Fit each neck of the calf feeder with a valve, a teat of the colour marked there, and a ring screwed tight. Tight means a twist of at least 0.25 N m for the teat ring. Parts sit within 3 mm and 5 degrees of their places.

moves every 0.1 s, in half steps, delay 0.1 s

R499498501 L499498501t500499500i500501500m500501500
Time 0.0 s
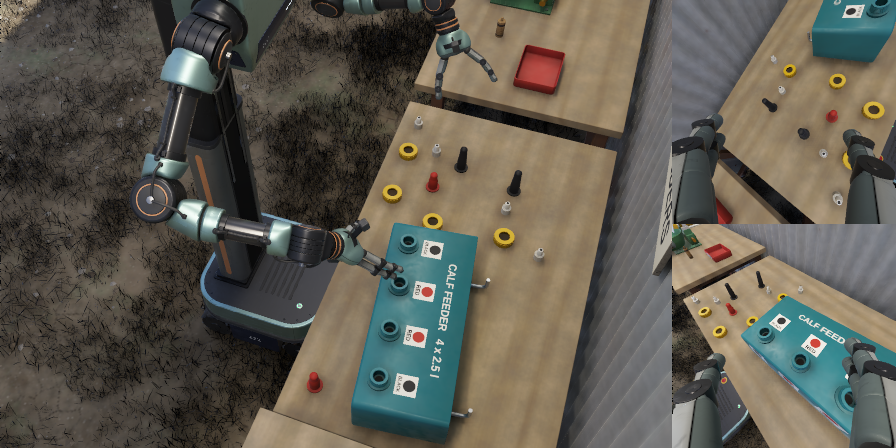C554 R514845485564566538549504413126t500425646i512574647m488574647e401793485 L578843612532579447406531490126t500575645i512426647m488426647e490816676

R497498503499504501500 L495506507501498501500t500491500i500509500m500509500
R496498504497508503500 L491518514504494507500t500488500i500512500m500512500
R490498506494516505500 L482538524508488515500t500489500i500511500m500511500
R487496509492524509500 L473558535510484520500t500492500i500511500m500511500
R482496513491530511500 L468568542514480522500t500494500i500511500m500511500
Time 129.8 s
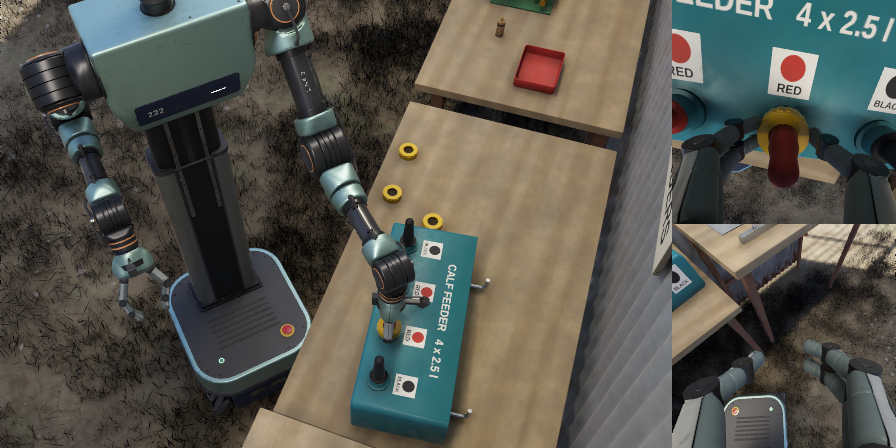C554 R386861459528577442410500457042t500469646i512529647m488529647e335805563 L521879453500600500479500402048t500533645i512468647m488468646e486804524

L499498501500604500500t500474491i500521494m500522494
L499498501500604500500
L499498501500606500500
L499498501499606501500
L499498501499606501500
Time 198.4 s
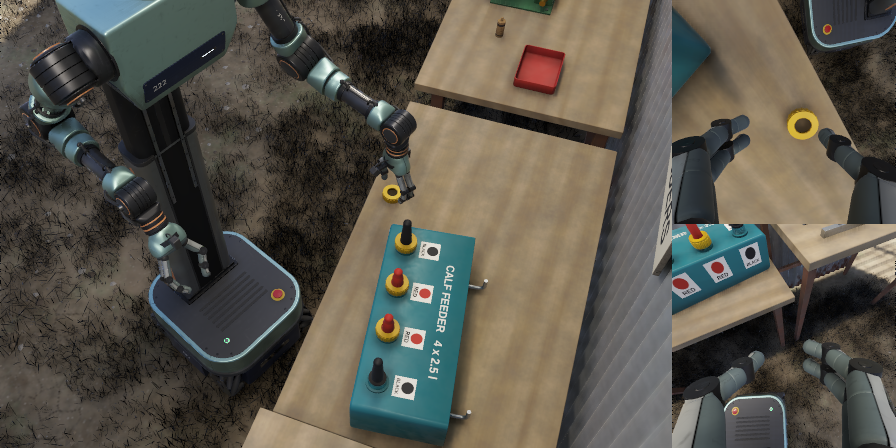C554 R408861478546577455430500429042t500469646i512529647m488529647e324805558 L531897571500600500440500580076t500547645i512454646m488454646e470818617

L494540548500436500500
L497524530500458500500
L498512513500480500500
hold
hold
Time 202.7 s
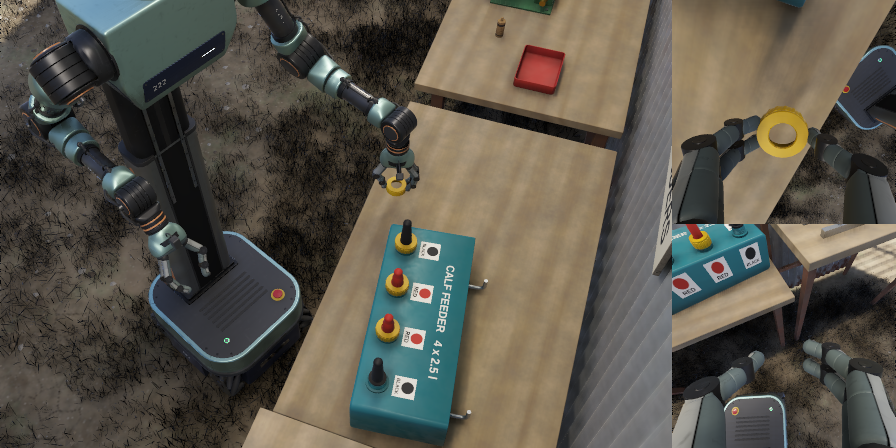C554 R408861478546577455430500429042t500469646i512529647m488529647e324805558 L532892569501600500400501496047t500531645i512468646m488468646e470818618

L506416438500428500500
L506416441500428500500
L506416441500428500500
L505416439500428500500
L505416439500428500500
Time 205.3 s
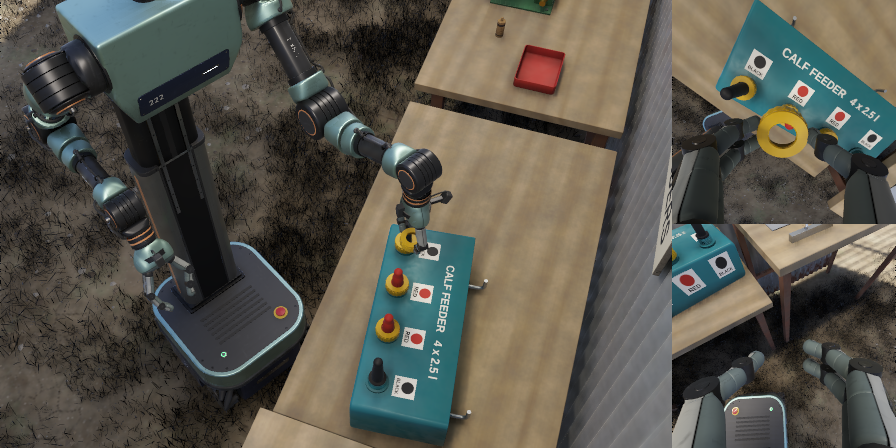C554 R399861462539576449421500439042t500469646i512529647m488529647e326805553 L533841481500600500526500403047t500531645i512468646m488468646e485800546

B546473435
B542476440
B534481452
B526486463
B513493480
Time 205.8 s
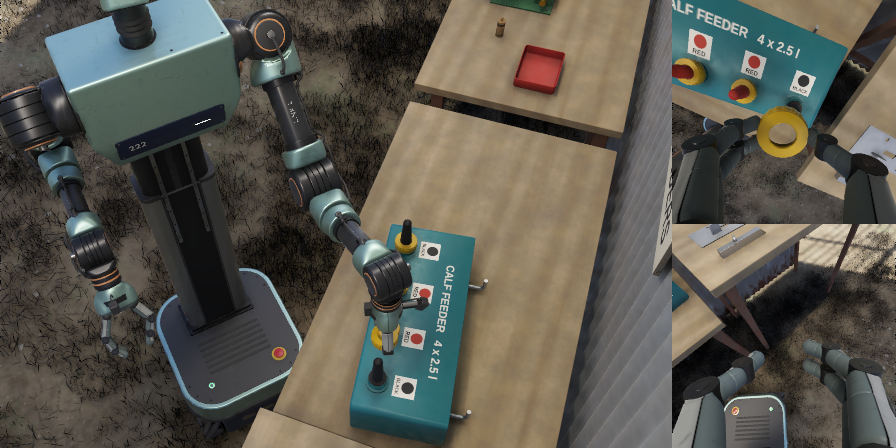C554 R378862435527577442409501458042t500469646i512529647m488529647e328804542 L514841425501600501504501400047t500531645i512468646m488468646e481801499

hold
hold
hold
hold
hold
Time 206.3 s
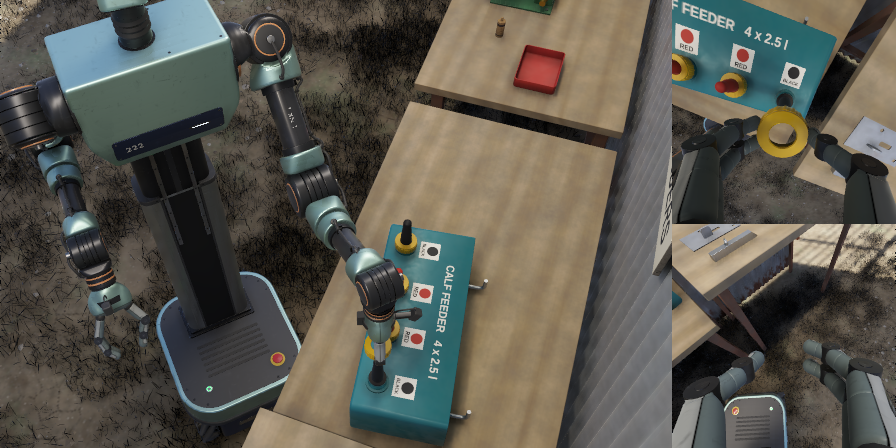C554 R376861436526576441408500460042t500469646i512529647m488529647e328804541 L512841423501600500502500400047t500531645i512468646m488468646e480801492

L497500494500500500500
L499498499
hold
hold
hold
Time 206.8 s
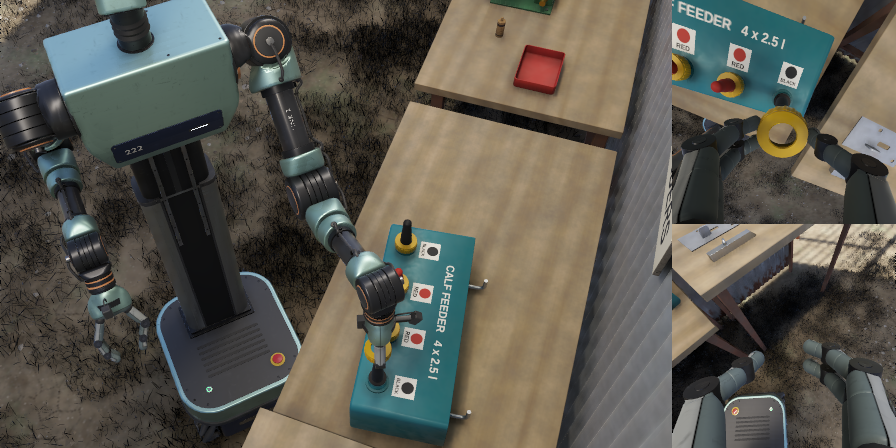C554 R376862434526577441408500460042t500469646i512529647m488529647e328805540 L512841421500600500502500400047t500531645i512468646m488468646e480800492

L500512503
L500528500
L500540503
L501542504
L501544507499500501500
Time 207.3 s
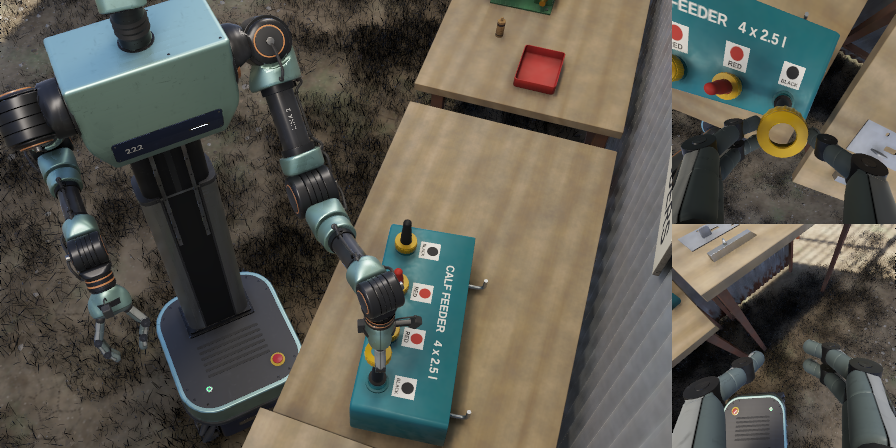C554 R376862434526577441408500460042t500469646i512529647m488529647e328805540 L512848422500600501502501400047t500531645i512468646m488468646e480801493

L501546507
L500556506
L499560501
L500558500
L499550501
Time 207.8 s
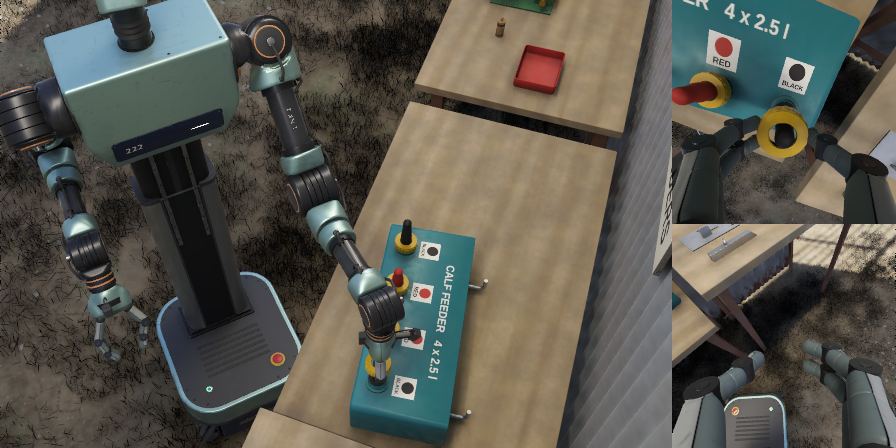C554 R376861434526577441408500460042t500469646i512529647m488529647e328805540 L512863422500600500502500400047t500531645i512468646m488468646e480803495

L499540501
L499530501
L499526501
L499524501
L499522501
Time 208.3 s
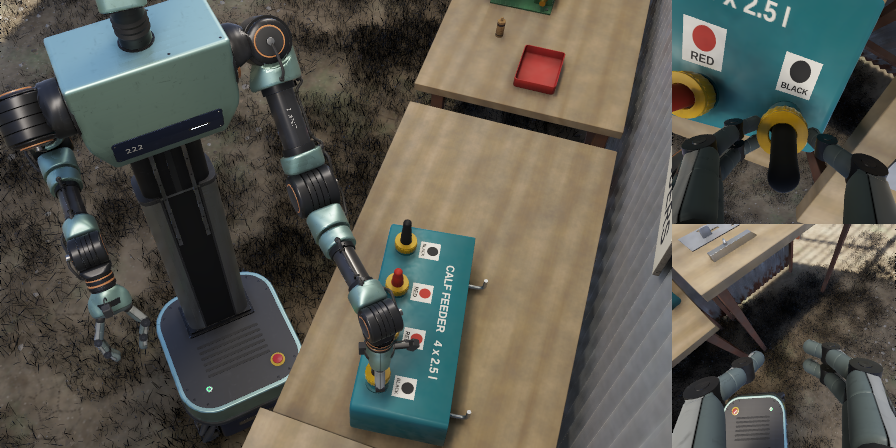C554 R376861434526577441408500460042t500469646i512529647m488529647e328805540 L512873422500600500502500400047t500531645i512468646m488468646e480802494

L500520503
L500510503
hold
hold
hold
L500500503500544500500
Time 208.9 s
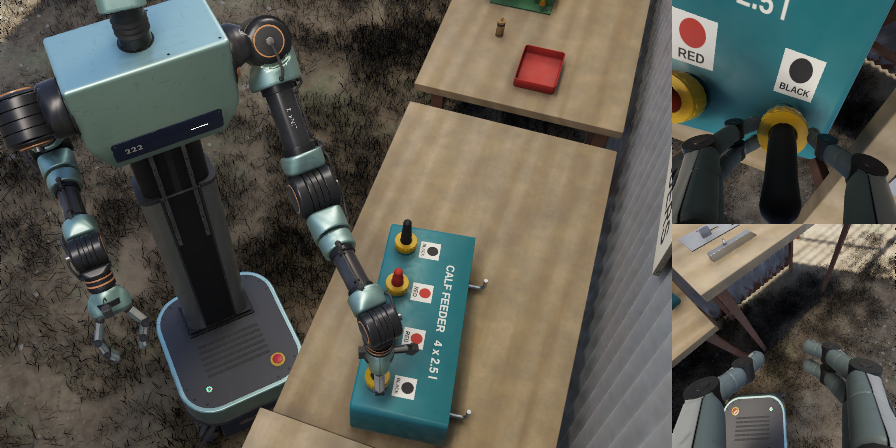C554 R376862434526577441408500460042t500469646i512529647m488529647e328805540 L512877422500600500502500400047t500532645i512468646m488468646e480801493

L500500503499590499500
L500500503497606500500
L500500503499608501500
L501500501499606501500
L501500501499610501500
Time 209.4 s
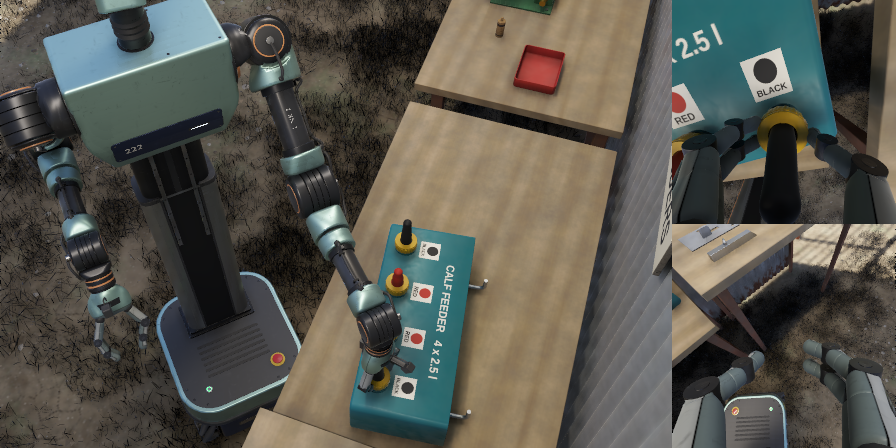C554 R376861434526577441408500460042t500469646i512529647m488529647e328805540 L512877422500600500436500424047t500532645i512468646m488468646e480801493

L500500500499610501500
L500500500500608500500
L500500500499606501500
L500500500499610501500
L500500500499606501500
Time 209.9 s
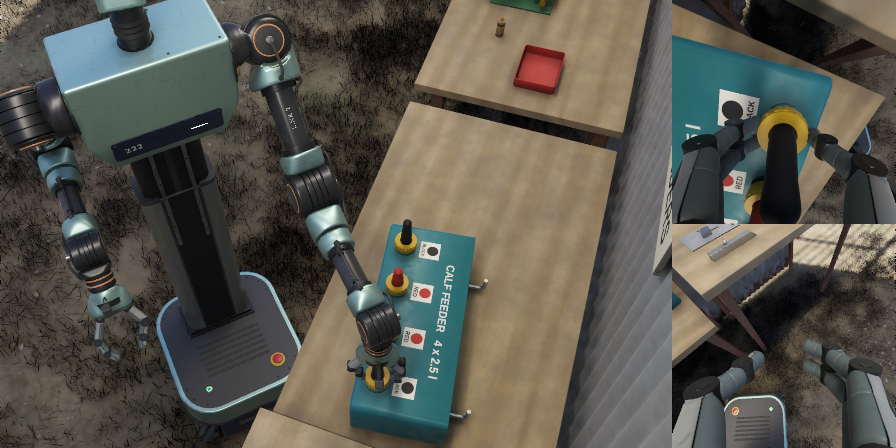C554 R376861434526577441408500460042t500469646i512529647m488529647e328805540 L512877422500600500401500515047t500532645i512468646m488468646e480801493

L499500499500608500500
L499500499500608500500
L499500499501608501500
L497500500501608501500
L497500500501606501500
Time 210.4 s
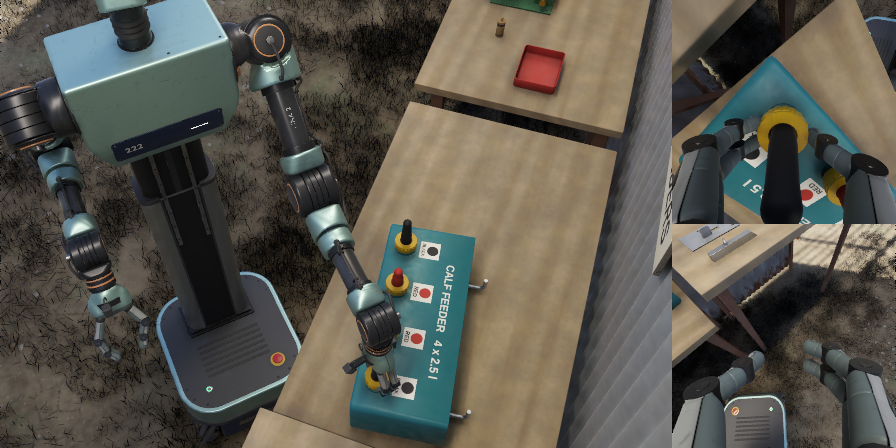C554 R376861434526577441408500460042t500469646i512529647m488529647e328805540 L512877422501600500460500592047t500532645i512468646m488468646e480801493

L497500500501608501500
L496500501500606500500
L496500501500610500500
L496500501501608501500
L496500501503606500500
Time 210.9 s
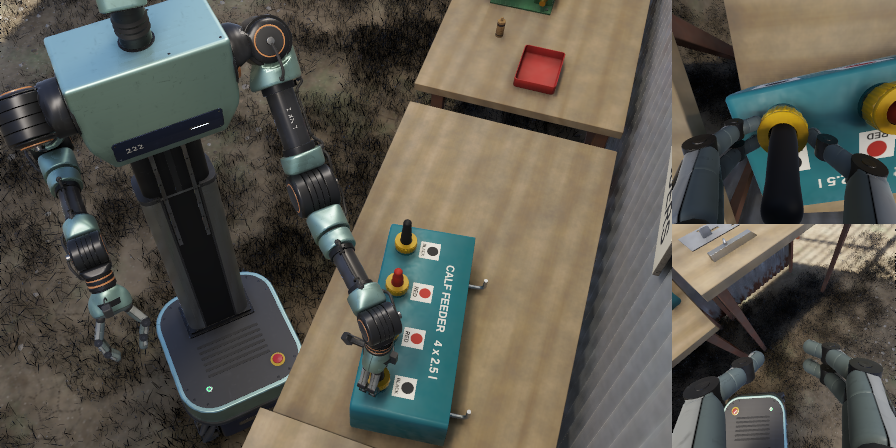C554 R376861434526577441408500460042t500469646i512529647m488529647e328805540 L513877422500600499557501582047t500532645i512468646m488468646e480802494

L496500501501608499500
L496500501500610500500
L494500503500608500500
L496500504500608500500
L496500504501608499500t500480495i500516496m500515497
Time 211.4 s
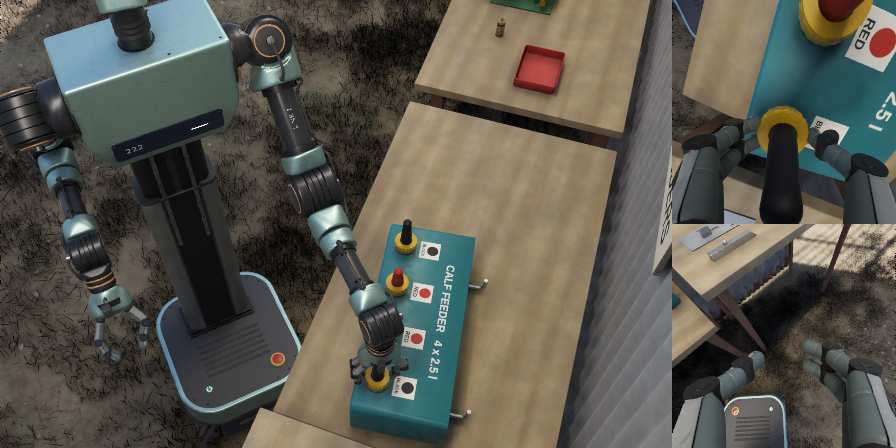C554 R376861434526577441408500460042t500469646i512529647m488529647e328805540 L513877422499600500600501496047t500532645i512468646m488468646e481801493

L497500503500608497500t500493499i500505499m500505499
L497500503499598499500t500501500i500499500m500499500
L498500504500560500500t500502500i500498500m500498500
L498502504500524500500t500502499i500497500m500497500
L499500501t500503500i500495500m500496500
